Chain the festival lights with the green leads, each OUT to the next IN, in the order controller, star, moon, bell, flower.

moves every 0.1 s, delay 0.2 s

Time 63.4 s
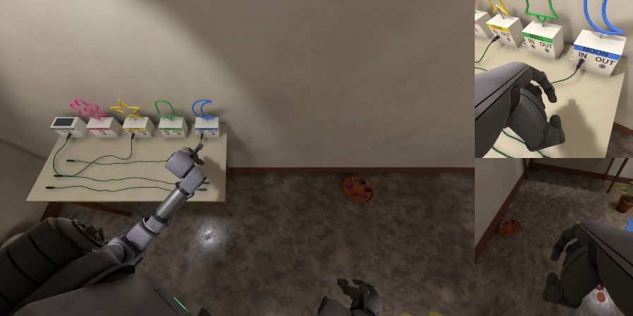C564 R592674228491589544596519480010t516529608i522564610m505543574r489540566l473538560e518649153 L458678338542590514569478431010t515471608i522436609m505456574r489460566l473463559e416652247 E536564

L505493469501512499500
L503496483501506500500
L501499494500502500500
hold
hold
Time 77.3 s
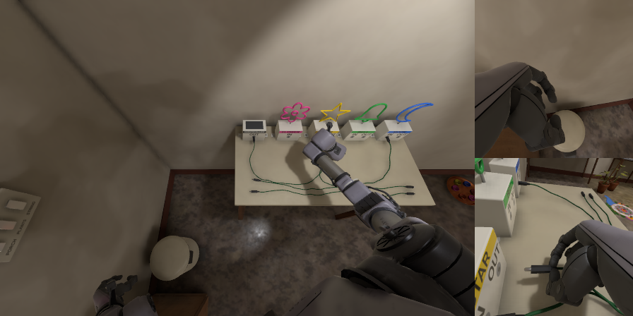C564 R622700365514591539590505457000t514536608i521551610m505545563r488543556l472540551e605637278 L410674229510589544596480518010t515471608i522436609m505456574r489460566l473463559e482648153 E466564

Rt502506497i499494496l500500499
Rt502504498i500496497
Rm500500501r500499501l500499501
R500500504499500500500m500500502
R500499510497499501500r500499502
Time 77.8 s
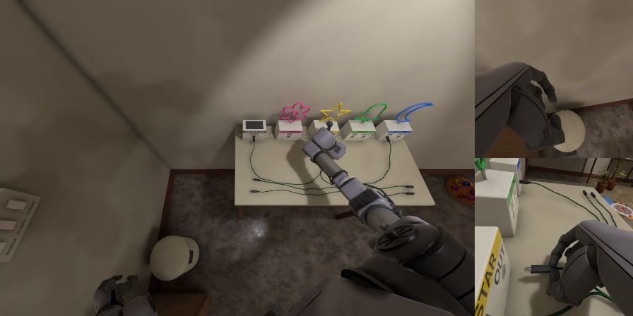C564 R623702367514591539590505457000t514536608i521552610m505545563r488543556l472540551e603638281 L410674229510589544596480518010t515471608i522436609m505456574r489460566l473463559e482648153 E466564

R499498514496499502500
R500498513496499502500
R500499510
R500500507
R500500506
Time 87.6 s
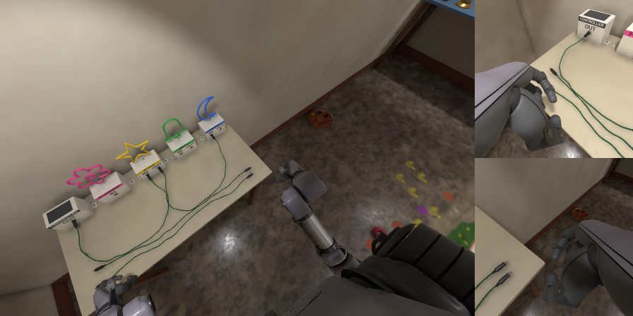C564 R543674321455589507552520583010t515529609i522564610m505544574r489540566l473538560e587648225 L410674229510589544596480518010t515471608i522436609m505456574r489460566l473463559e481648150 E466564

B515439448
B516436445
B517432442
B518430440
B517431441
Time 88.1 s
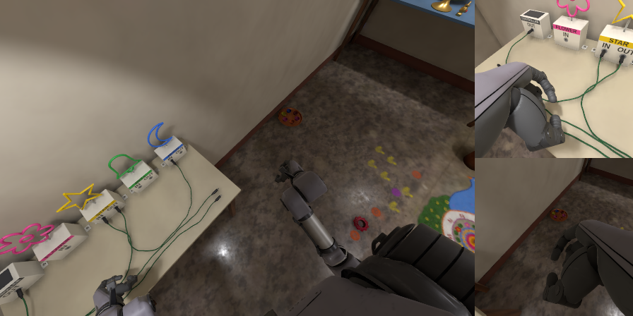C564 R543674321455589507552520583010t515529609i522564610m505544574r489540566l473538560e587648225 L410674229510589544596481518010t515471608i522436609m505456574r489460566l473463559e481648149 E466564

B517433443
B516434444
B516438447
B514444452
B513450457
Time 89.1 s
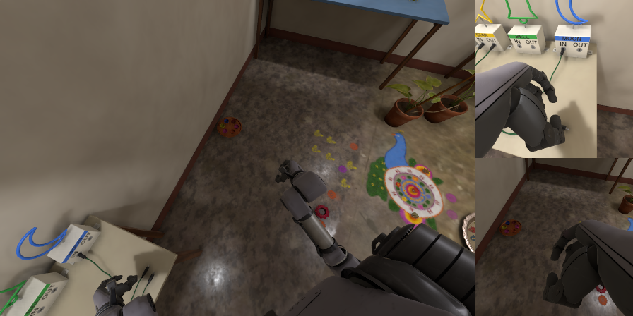C564 R544674321455589507552519583010t515529609i522564610m505544574r489540566l473538560e588648225 L410674230510589544596480518010t515471608i522436609m505456574r489460566l473463559e481648151 E466564

hold
hold
hold
hold
hold
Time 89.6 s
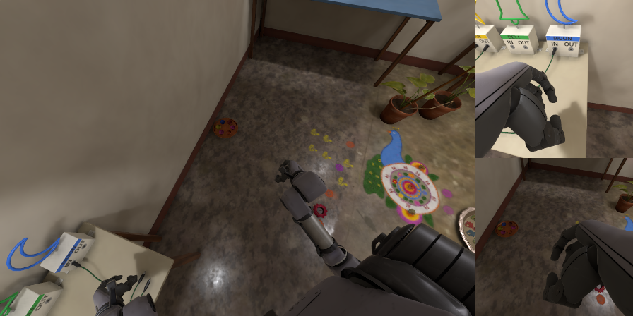C564 R543674321455589507552520583010t515529609i522564610m505544574r489540566l473538560e589648226 L410674229510589544596481518010t515471608i522436609m505456574r489460566l473463559e482648153 E466564

hold
E501500
E513500
E538500
E571500
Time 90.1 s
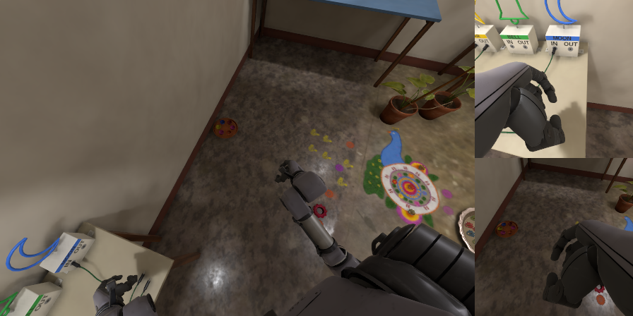C564 R544674321455589508553520583010t515529609i522564610m505544574r489540566l473538560e589648225 L410674230510589544597480517010t515471608i522436609m505456574r489460566l473463559e481648153 E467564

E604500
E631500
E648500
E653500
E646500
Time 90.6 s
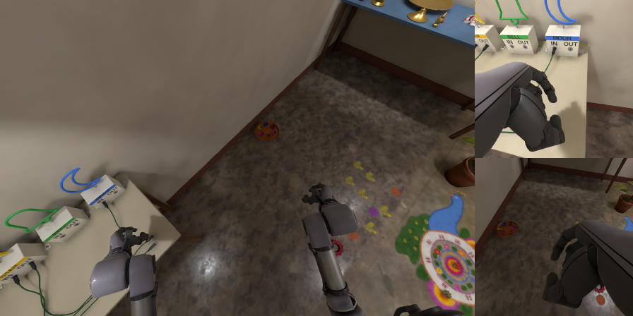C564 R579674288465589529587520545010t515529609i522564610m505544574r489540566l473538560e570648183 L418674277531589533592480466010t515471608i522436609m505456574r489460566l473463559e440648175 E497564

E629500
E602500
E566500
hold
hold
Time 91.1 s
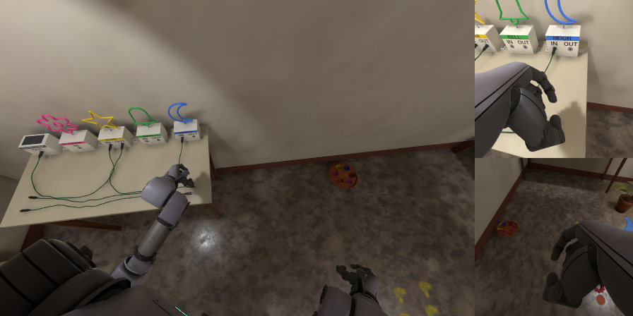C564 R593674235488589544597520487010t515529609i522564610m505544574r489540566l473538560e525648154 L454674319544589509556480420010t515471608i522436609m505456574r489460566l473463559e414648222 E532564

hold
hold
hold
hold
L491509501501501500500
L481519502503503500500
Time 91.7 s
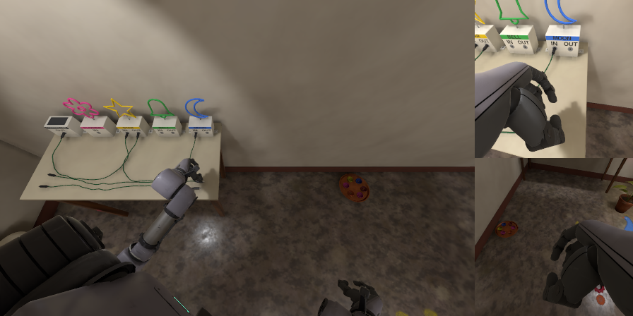C564 R592674227492589545596520479010t515529609i522564610m505544574r489540566l473538560e518648152 L461674322545589506550480415010t515471608i522436609m505456574r489460566l473463559e413648228 E536564

L471529502505507500500
L469535502507510499500
L473537502509511499500
L480533501509510499500
L489527500506507499500
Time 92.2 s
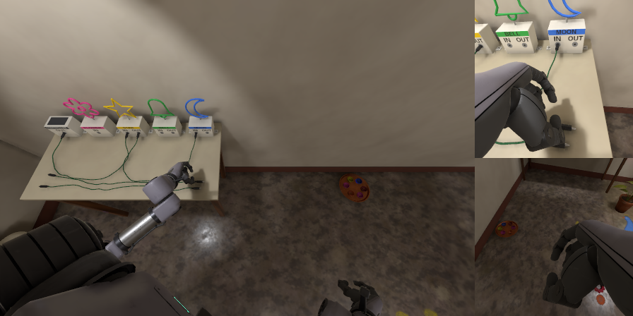C564 R592674227491589545596520479010t515529609i522564610m505544574r489540566l473538560e518648152 L448689323546588508538489408010t515471608i522436609m505456574r489460566l473463559e387635230 E536564

L495521500504504499500
L498511500502502500500
hold
hold
L500500500
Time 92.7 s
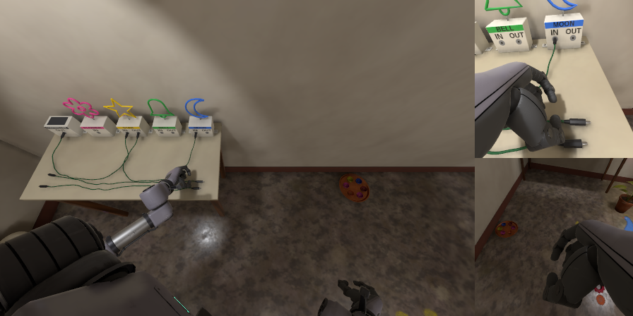C564 R592674227492589545596520479010t515529609i522564610m505544574r489540566l473538560e518648152 L445698323548587511531495405010t515471608i522436609m505456574r489460566l473463559e385633229 E536564

L501501500
L505505500
L510510500
L512516500
L511519500500501499500
L507519500
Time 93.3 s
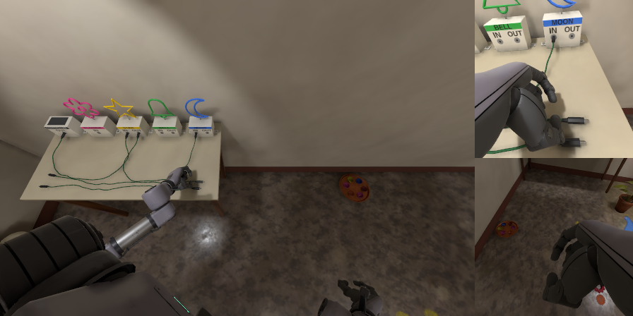C564 R592674227492589545596520479010t515529609i522564610m505544574r489540566l473538560e518648152 L447700323547587511531495405010t515471608i522436609m505456574r489460566l473463559e389636228 E536564

L504516500
L502511500
L500508500
Lt499500501
hold
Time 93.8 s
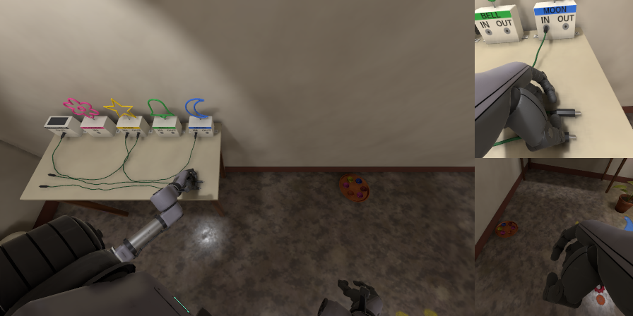C564 R592674228492589545596520479010t515529609i522564610m505544574r489540566l473538560e518648152 L450708324548587510530495405009t516470607i522436609m505456574r489460566l473463559e396641227 E536564

hold
Lt497502502
Lt496502502
hold
L500503497501498502500t495503502
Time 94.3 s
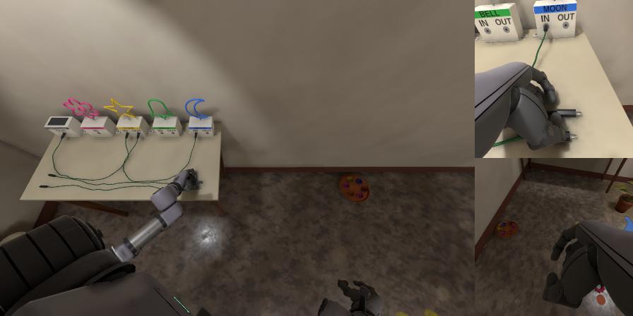C564 R592674228492589545596520479010t515529609i522564610m505544574r489540566l473538560e518648152 L450708324549587509529494405008t518469608i522436609m505456574r489460566l473463559e396641227 E536564

L500495497500495503500
L500487497500492503500
L501482498500490504500t499501500
L500482499500489505500t502499499
L500486499500491504500
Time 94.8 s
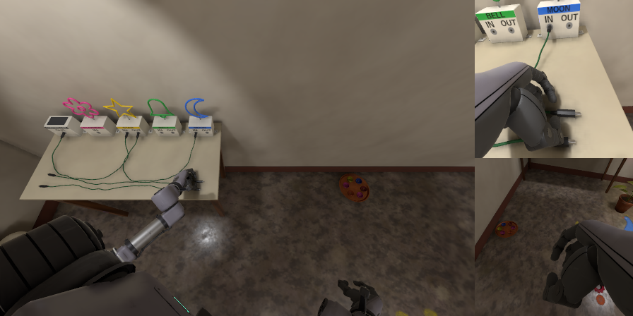C564 R592674227492589545596519479010t515529609i522564610m505544574r489540566l473538560e518648152 L450705323545588511536494407011t513472610i522436609m505456574r489460566l473463559e398641226 E536564

L500490498500494502500
L499495499
L500498500500499500500
hold
hold
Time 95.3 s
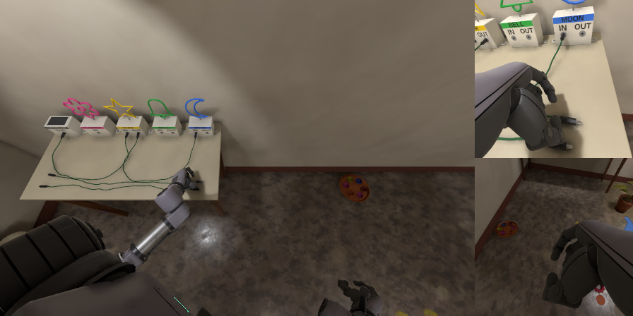C564 R592674227492589545596520479010t515529609i522564610m505544574r489540566l473538560e518648152 L450699323539591517548496412010t515471609i522436609m505456574r489460566l473463559e403643222 E536564

L505505500
L510510501
L512515501499501499500
L510517501
L505516501
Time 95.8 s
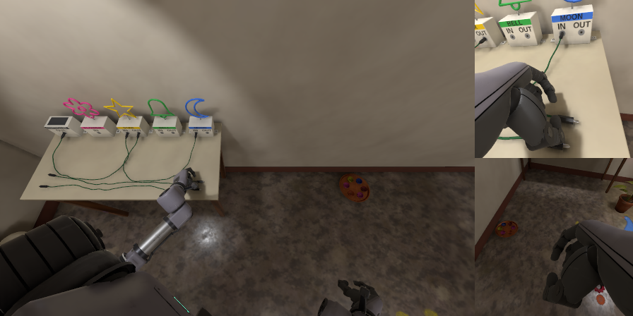C564 R592674227492589545596520479010t515529609i522564610m505544574r489540566l473538560e518648152 L452701323539591517548496412010t515471609i522436609m505456574r489460566l473463559e406644222 E536564

L503514500
L501510500
L500507500
L500504500
Lt500499499
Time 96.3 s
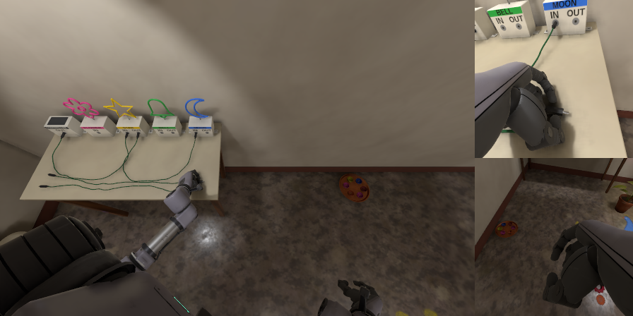C564 R592674227492589545596519479010t515529609i522564610m505544574r489540566l473538560e518648152 L455708323540590516547495412010t515471609i522436609m505456574r489460566l473463559e410646223 E536564

hold
L499501499
hold
Lt500498500i500502500
Lt500495500i500504500
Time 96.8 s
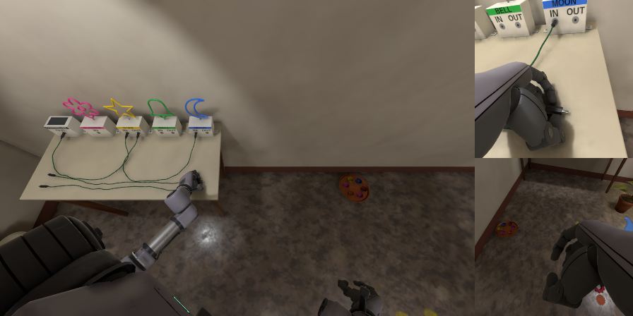C564 R592674227492589545596520479010t515529609i522564610m505544574r489540566l473538560e518648152 L455709323540590516547494412010t516471608i522436609m505456574r489460566l473463559e411646223 E536564

Li499504500
Li499504500
Lt499498500i500504500
Lt499502500i500500501
Lt500498499i500503499m500500499r500500499l500500499
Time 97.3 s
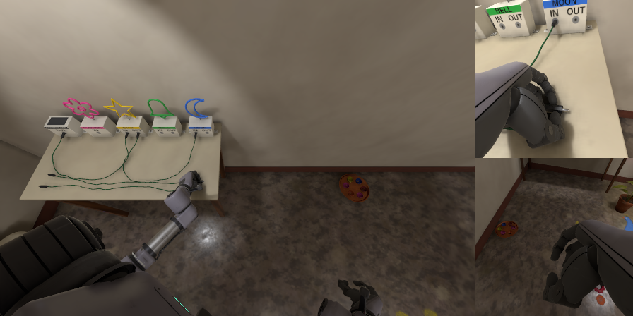C564 R592674227492589545596520479010t515529609i522564610m505544574r489540566l473538560e518648152 L455709323540590516547494412003t517467608i522441609m505456574r489460566l473463559e411646223 E536564

Lt500493497i499507496m500500497r500500497l500500498
Lt500490496i499510495l500500497
L500501500t500493497i499507497m500500497r500500497
Lt501495498i500504498m500500497r500500497l500500498
Lt501494498i500505498m500500497r500500497l500500498
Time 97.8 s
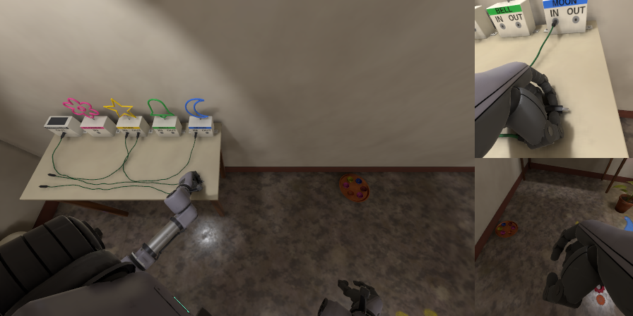C564 R592674227492589545596520479010t515529609i522564610m505544574r489540566l473538560e518648152 L455709323540591516547495412001t516466608i522444608m505456572r489460564l473463557e411646223 E536564

Lt501493497i500506497m500500497r500500497l500500498
Lt501492497i500507497m500500497r500499497l500500498
Lt501491496i499508496m500500497r500499497l500499498
Lm500500497l500499498
Lm500500497r500499498l500499498
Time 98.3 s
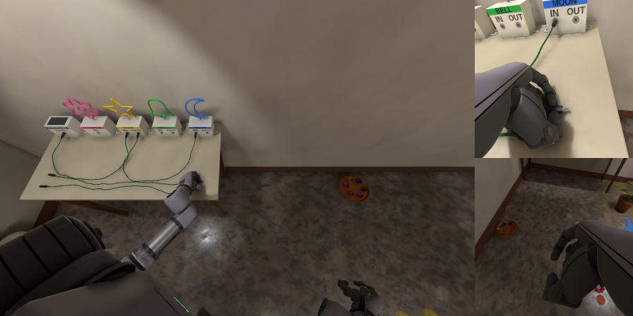C564 R592674227492589545596520479010t515529609i522564610m505544574r489540566l473538560e518648152 L455709323540590516547495412000t516466608i522444608m505456566r488459558l473462554e411646223 E536564

L500497500t502486493i499511493m500499498r500498499l500499499
L500490502t504478488i499518487m500499500l500499499
L500483505499496500500t504480489i499517489m500499500l500499499
L501479510498489499500t503485492i499513492m500499499r500499499
L503479515497482498500t503490495i499509495m500499498l500499499
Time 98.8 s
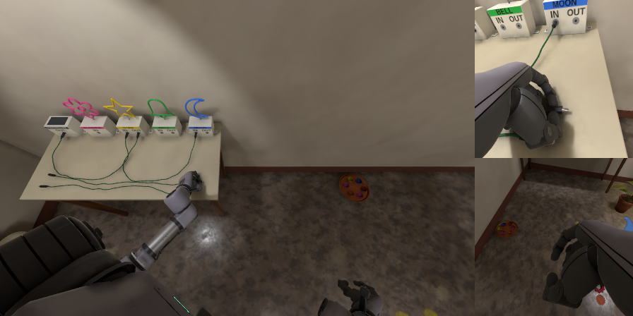C564 R592674227492589545596520479010t515529609i522564610m505544574r489540566l473538560e518648152 L455708323539591516547495412000t515465607i522445608m505455563r488457556l472461552e410646223 E536564

L505481519496477497500t504488494i499511493m500500499
L505484522495474497500t504485492i499513491
L504488525495472497500t505482490i499516489
L504492525495472498500t505480489i499518488
L505494526495472498500t506478487i499519486
